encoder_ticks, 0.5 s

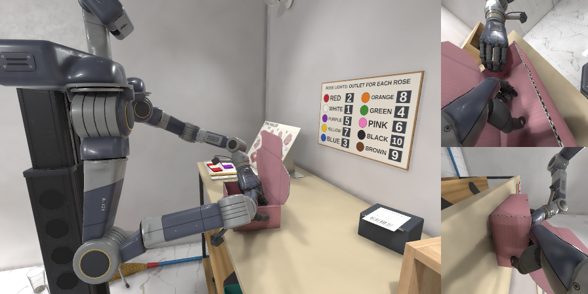R joints 94 10 -89 100 70 -65 -124, 484 -121 45, 77 20 -60, -12 98 18, 13, tips 7 36 123, 19 64 124, 3 64 125, -13 65 122, -27 65 109. L joints 34 64 -95 81 89 -51 -48, 479 21 18, 9 -1 -100, -5 100 -1, 48, tips 16 -15 124, 22 -78 126, 4 -78 125, -13 -78 121, -27 -80 109. Torso joints 565. Base. Camera 229 -733 414, 19 96 -21, 98 -20 -2
3121,2156,1039,3184,2841,1306,636,13,7,36,123,19,64,124,3,64,125,-13,65,122,-27,65,109,2433,2780,970,2975,3056,1473,1498,48,16,-15,124,22,-78,126,4,-78,125,-13,-78,121,-27,-80,109,565,0,0,2048

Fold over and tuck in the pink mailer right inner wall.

2873,2342,1198,3306,2793,1253,1060,43,15,17,124,21,76,126,4,75,126,-13,76,122,-27,77,109,2457,2838,994,3034,3079,1417,1532,45,15,-17,125,23,-78,126,4,-78,125,-13,-78,121,-28,-80,110,565,0,0,2048
